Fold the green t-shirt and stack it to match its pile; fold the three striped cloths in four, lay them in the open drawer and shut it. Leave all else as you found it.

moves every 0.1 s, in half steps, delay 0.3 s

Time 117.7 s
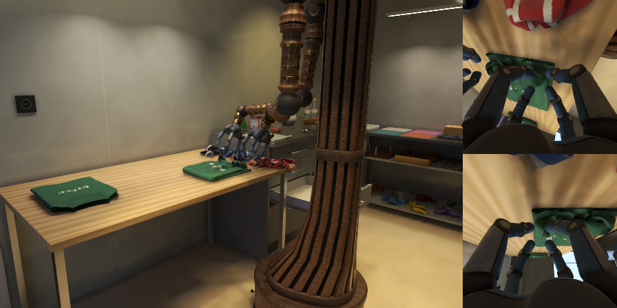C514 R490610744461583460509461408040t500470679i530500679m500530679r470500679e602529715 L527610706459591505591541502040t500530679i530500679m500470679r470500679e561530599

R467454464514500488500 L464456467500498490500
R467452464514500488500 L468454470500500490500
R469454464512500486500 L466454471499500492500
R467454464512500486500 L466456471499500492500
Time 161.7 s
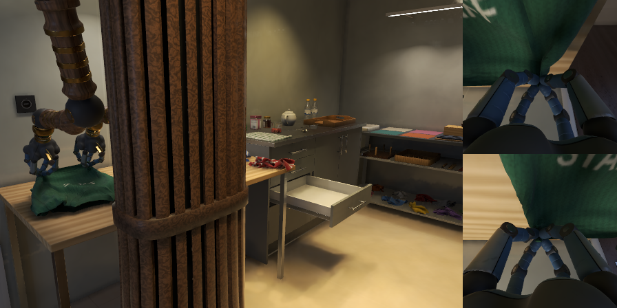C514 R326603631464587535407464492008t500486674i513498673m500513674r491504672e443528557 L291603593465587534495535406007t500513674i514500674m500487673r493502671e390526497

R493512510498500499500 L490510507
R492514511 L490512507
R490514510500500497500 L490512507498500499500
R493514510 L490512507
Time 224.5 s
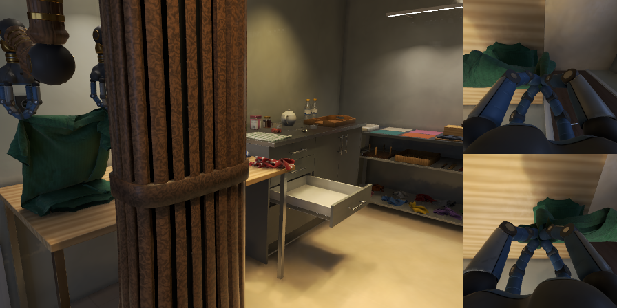C514 R374533591500600500400500499012t500484674i512500672m499515673r487500672e463494546 L317535537498600500501500400007t500514674i512501673m500487673r487500673e384494462

R534496480 L539500473
R530496482 L535500478e481490454
R518500488 L522500486
hold
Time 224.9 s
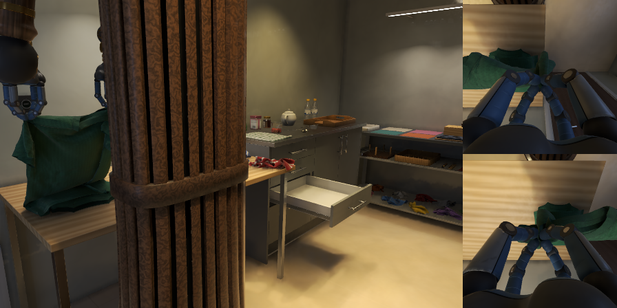C514 R380532587500600500400500499012t500484674i512500672m499515673r487500672e469494543 L324535531498600500501500400007t500514674i512501673m500487673r487500673e373493442

R502500501
hold
hold
hold
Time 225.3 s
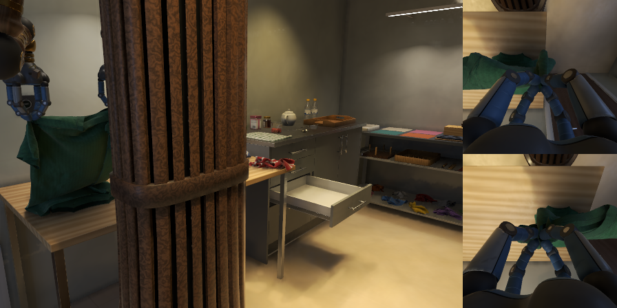C514 R384532584500600500400500499012t500484674i512500672m499515673r487500672e472495541 L329535528499600500501500400007t500514674i512501673m500487673r487500673e370491436

hold
hold
R504498498
hold
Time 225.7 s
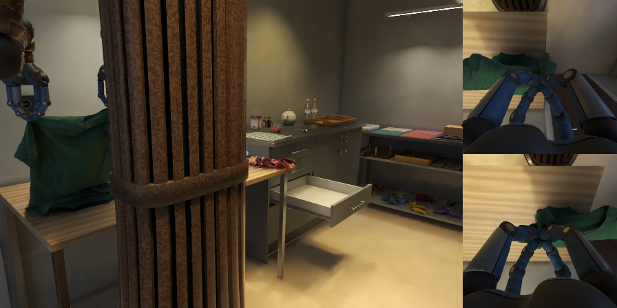C514 R383532585500600500400500499012t500484674i512500672m499515673r487500672e472495541 L329535528500600500501500400007t500514674i512501673m500487673r487500673e370491436

hold
hold
hold
hold
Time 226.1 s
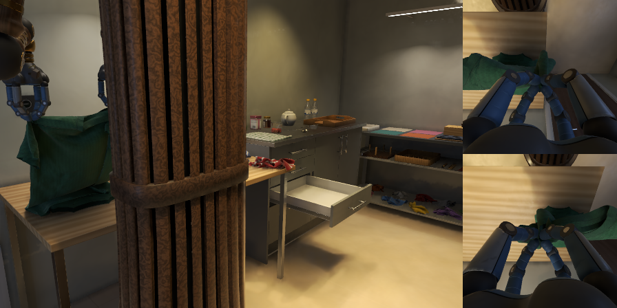C514 R384532584500600500400500499012t500484674i512500672m499515673r487500672e472495541 L329535528500600500501500400007t500514674i512501673m500487673r487500673e370491436

hold
hold
hold
hold
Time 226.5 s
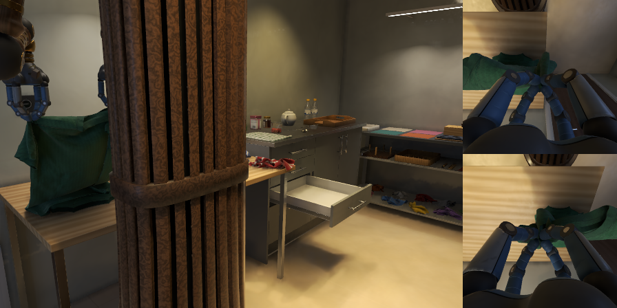C514 R384532584500600500400500499012t500484674i512500672m499515673r487500672e472495541 L329535528500600500501500400007t500514674i512501673m500487673r487500673e370491436

hold
hold
hold
hold
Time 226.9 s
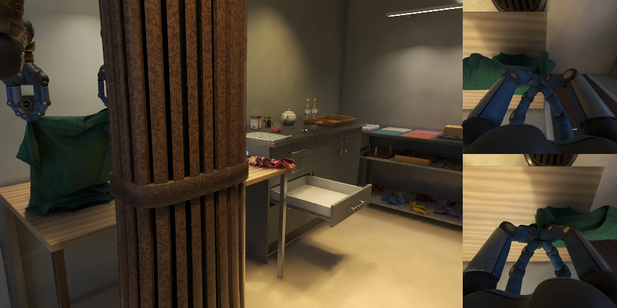C514 R384532584500600500400500499012t500484674i512500672m499515673r487500672e472495541 L329535528500600500501500400007t500514674i512501673m500487673r487500673e370491436

B499500500
B491500500
B479500501
B467500501
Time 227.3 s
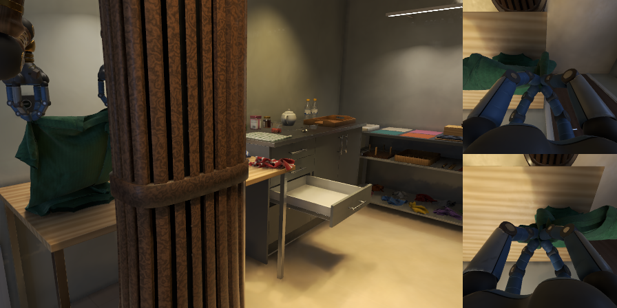C514 R384532584500600500400500499012t500484674i512500672m499515673r487500672e472495541 L329535528500600500501500400007t500514674i512501673m500487673r487500673e370491436

B457500501
R511494491 B447499502
B441499502
B439500502
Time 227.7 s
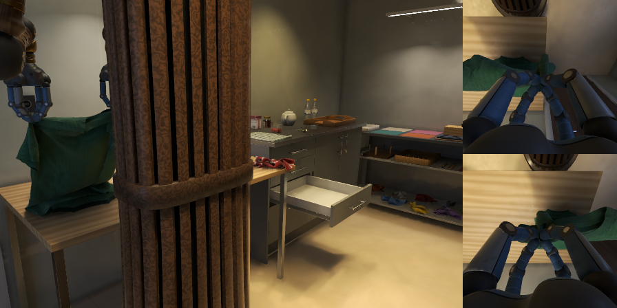C514 R388532579500600499400500499012t500484674i512500672m499515673r487500672e479495534 L334536523500600499501499400007t500514674i512501673m500487673r487500673e376491429

B439500502
L497502505 B442499502
B447499501
B455500501
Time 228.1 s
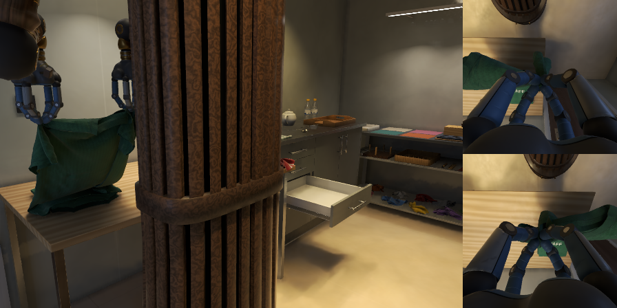C514 R408531559500600500400500498012t500484674i512500672m499515673r487500672e497495517 L353535503499600500502500400007t500514674i512501673m500487673r487500673e394491411

B464500501
B475500501
B487500501
hold
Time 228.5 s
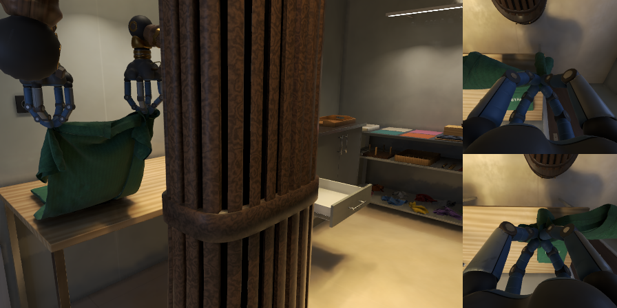C514 R424532543500600500400500498012t500484674i512500672m499515673r487500672e513495501 L370535486499600500502500400007t500514674i512501673m500487673r487500673e412491395

hold
hold
hold
hold
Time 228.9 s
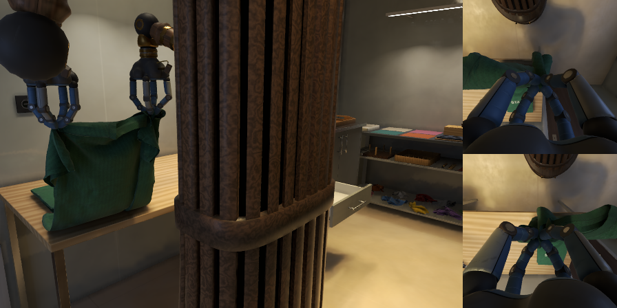C514 R429531537500600500400500497012t500484674i512500672m499515673r487500672e518495496 L375535480499600500502500400007t500514674i512501673m500487673r487500673e417491390

hold
hold
hold
hold
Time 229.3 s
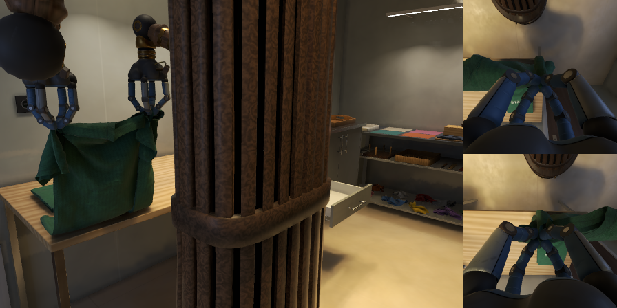C514 R428532539500600500400500497012t500484674i512500672m499515673r487500672e518495496 L374536482500600500502500400007t500514674i512501673m500487673r487500673e417491390

hold
hold
R504498498
hold
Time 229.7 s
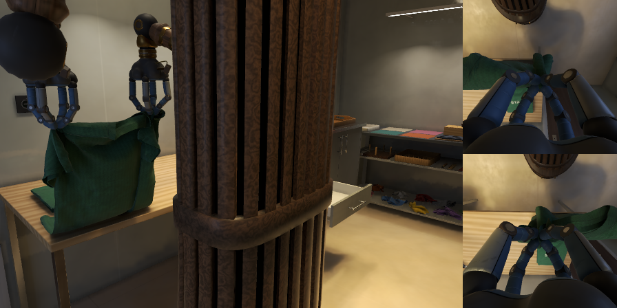C514 R429532538500600500400500497012t500484674i512500672m499515673r487500672e518495496 L375535481500600500502500400007t500514674i512501673m500487673r487500673e417491390

hold
hold
hold
hold
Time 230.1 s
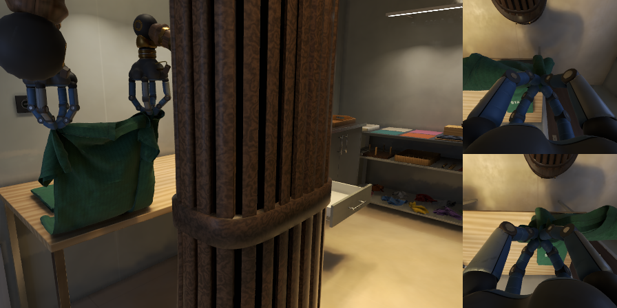C514 R428532538500600500400500497012t500484674i512500672m499515673r487500672e518495496 L374535481500600500502500400007t500514674i512501673m500487673r487500673e417491389

hold
hold
hold
hold
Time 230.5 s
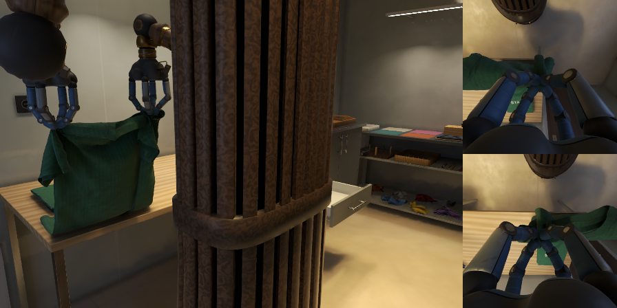C514 R429532538500600500400500497012t500484674i512500672m499515673r487500672e518495496 L374535481500600500502500400007t500514674i512501673m500487673r487500673e417491390

hold
hold
hold
hold
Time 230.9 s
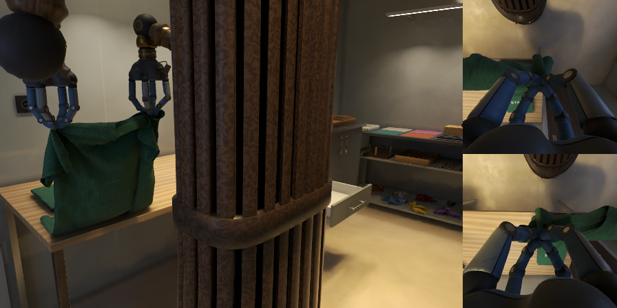C514 R429532538500600500400500497012t500484674i512500672m499515673r487500672e518495496 L374535481500600500502500400007t500514674i512501673m500487673r487500673e417491390

hold
hold
hold
hold
